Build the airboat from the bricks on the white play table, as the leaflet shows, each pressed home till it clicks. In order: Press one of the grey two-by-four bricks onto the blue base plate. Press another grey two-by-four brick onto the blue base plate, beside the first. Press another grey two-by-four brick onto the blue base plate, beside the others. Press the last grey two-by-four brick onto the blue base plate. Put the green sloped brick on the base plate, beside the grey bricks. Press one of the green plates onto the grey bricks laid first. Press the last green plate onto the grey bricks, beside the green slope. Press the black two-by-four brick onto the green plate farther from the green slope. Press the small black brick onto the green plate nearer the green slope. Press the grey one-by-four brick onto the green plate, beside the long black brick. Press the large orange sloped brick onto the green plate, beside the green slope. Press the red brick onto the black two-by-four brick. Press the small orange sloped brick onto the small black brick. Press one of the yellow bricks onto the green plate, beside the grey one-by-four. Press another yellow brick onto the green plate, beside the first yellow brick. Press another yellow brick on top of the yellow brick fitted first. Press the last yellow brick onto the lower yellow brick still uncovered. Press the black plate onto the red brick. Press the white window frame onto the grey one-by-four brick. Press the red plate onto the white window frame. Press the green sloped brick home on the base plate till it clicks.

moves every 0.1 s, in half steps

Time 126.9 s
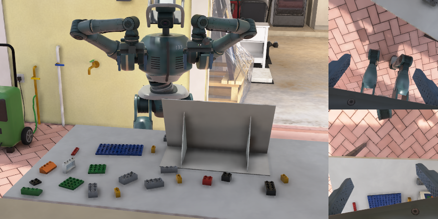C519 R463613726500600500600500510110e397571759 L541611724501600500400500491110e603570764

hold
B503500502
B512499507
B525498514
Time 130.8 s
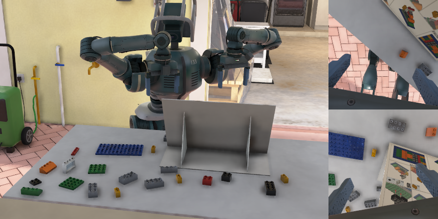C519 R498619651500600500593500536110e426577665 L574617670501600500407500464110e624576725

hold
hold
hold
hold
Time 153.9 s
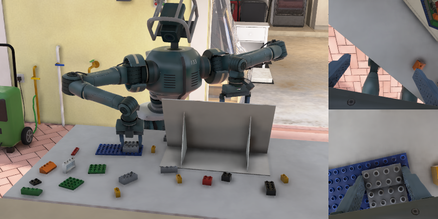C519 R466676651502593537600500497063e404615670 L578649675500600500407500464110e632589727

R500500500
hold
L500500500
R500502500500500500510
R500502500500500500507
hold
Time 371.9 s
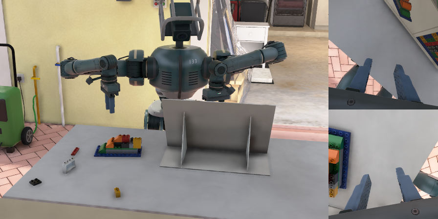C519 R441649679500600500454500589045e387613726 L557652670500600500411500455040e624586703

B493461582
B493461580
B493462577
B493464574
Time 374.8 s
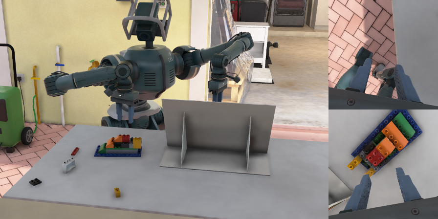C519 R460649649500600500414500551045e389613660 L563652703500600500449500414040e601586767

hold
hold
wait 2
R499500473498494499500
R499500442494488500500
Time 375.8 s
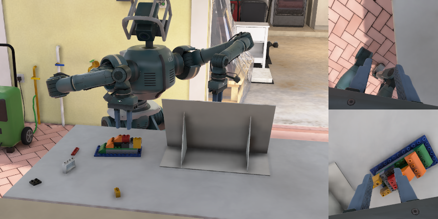C519 R460649627502600493406504535034e393614657 L563652703500600500449500414040e601586767

R500500384487474497500
R501500386485474500500
R501500386486474502500
R500500384486474502500e538492480
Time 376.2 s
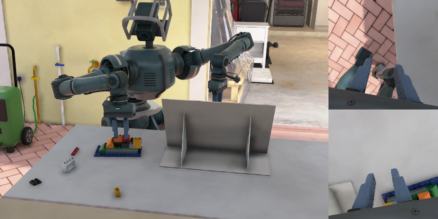C519 R460648602505599485401507515029e399614652 L563652703500600500449500414040e601586767

R501500386485474500500
R500500384484474500500
R501508386484476502500
R500518390485476504500
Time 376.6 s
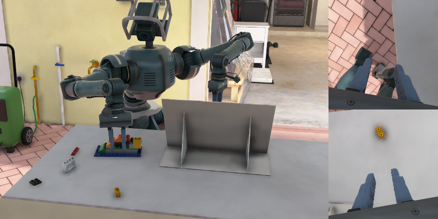C519 R460649578508597476400507496029e410613647 L563652703500600500449500414040e601586767

R501538401485476504500
R500560415485476504500
R501574440485478504500
R501574465486480504500
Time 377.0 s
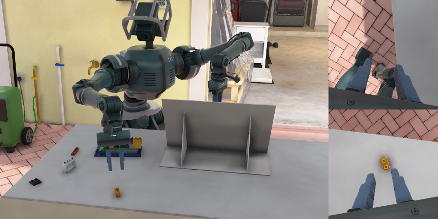C519 R460660560509594469402503479029e421617644 L563652703500600500449500414040e601586767

R501562481490484503500
R502544491492490500500
R501522498
hold
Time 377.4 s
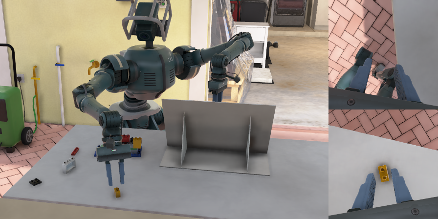C519 R460670558511593464404500471029e421621644 L563652703500600500449500414040e601586767

hold
R501524504500498500500
R501544504
R501542502
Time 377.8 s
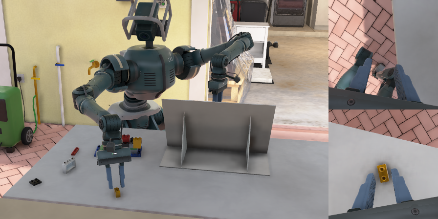C519 R460675558512593464405500470029e420623644 L563652703500600500449500414040e601586767

R501524502
R501510502
hold
hold
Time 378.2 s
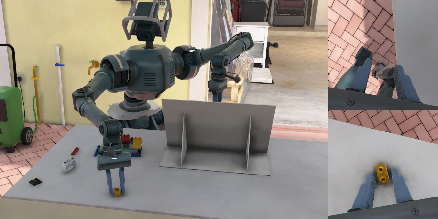C519 R461678558512593464405500470029e420624644 L563652703500600500449500414040e601586767

R500500500501498502471
hold
R500500500500500500500
hold
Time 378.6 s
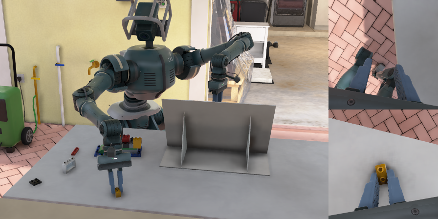C519 R460678558511593464405500469015e420624644 L563652703500600500449500414040e601586767

hold
hold
R500486500500496500500
R502462501500488500500
R505436511500478500500
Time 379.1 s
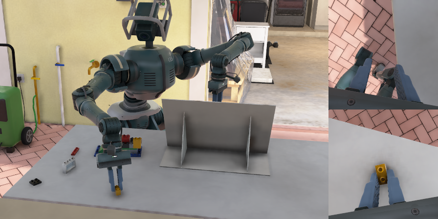C519 R460676558512593465406500467015e420623644 L563652703500600500449500414040e601586767

R505418528500470500500
R506416548502466499500
R510430570502464499500
R513452588502464499500
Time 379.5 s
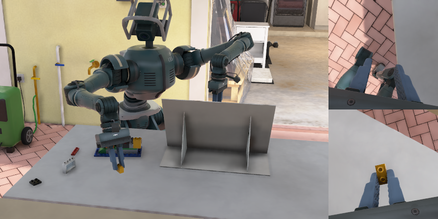C519 R462660566520593468415500447015e410618647 L563652703500600500449500414040e601586767

R514472600502464499500
R513488606502464499500
R515498610502464499500
R515502610502464499500
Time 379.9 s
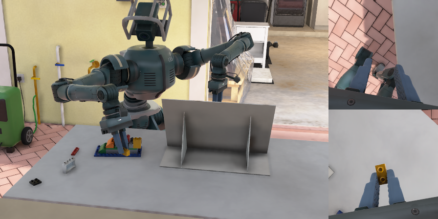C519 R465654590528593475434499424015e396617654 L563652703500600500449500414040e601586767

R515502610502462499500
R515502610502462499500
R515502612502462499500
R515502610504464499500
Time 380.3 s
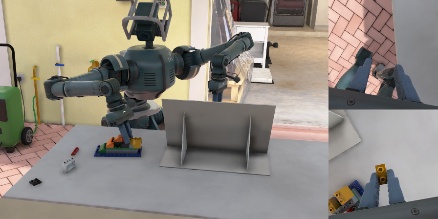C519 R468654613534593483457499410015e387617661 L563652703500600500449500414040e601586767

R513502612504464499500
R514502608502464499500
R515506610502464499500
R512514600502466499500
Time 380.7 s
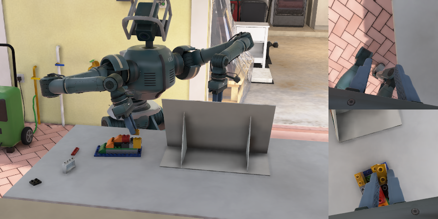C519 R471655634537593492480499402015e382616667 L563652703500600500449500414040e601586767

R509526582502470499500
R507536556502478499500
R502536524
R500528506500496500500
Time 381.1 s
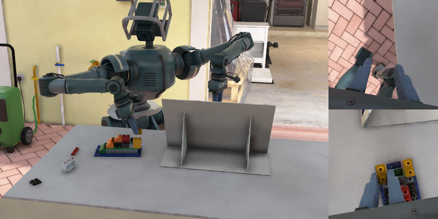C519 R472661649538593499498500400015e380616669 L563652703500600500449500414040e601586767

R500512500
hold
hold
hold
R500506500502502499500
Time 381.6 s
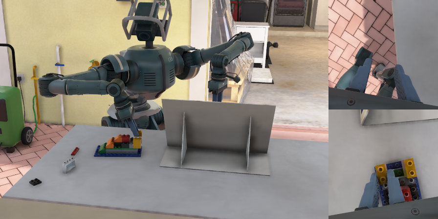C519 R472663649538593499499500400015e380617669 L563652703500600500449500414040e601586767

R500512500502504499500
R500514500
R501512502
R499514502
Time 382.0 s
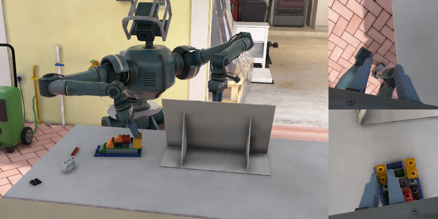C519 R472665649538593499498500400015e379617669 L563652703500600500449500414040e601586767

R498520501
R498514501
R498508501
R498506501
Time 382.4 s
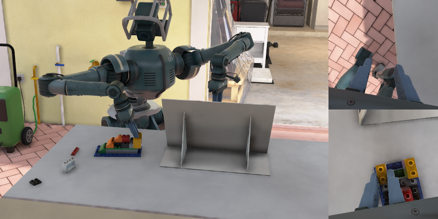C519 R472665649539592499498500400015e379617669 L563652703500600500449500414040e601586767

hold
hold
R498500501
R498494501
R501492502
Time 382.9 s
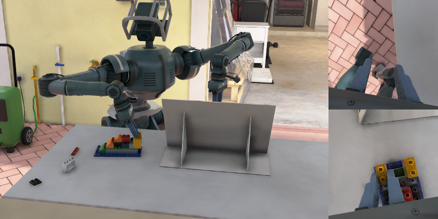C519 R472665649538593500498501400015e379617669 L563652703500600500449500414040e601586767

R501496502502498499500
R501502502
R500506500
R500508500
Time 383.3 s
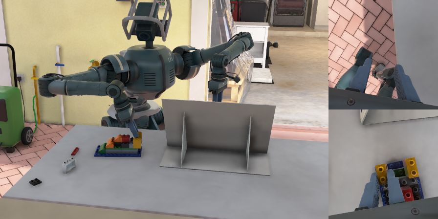C519 R472665650538592501499501400015e379617669 L563652703500600500449500414040e601586767

R500510500
R500514500
R500520500
R500516500
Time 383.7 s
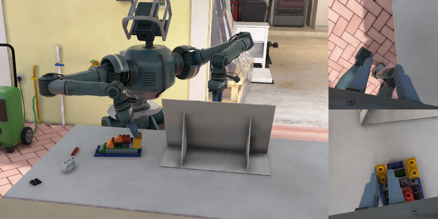C519 R472665650539592500498501400015e379617670 L563652703500600500449500414040e601586767

R500508500
R500506500
hold
hold
R500500500
